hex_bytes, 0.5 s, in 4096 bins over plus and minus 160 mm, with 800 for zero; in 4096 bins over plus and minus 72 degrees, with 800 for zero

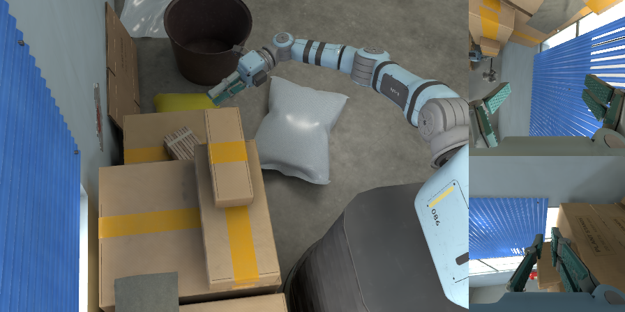R 20 973 691, -78 14 -61, 11 99 8, 14. L 52 792 -45, -64 38 67, -71 6 -71, 120. Camera 1773, 6 88 46, 100 -7 0

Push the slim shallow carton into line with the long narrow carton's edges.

75E7CA84F77A802803E25800800801800800800000
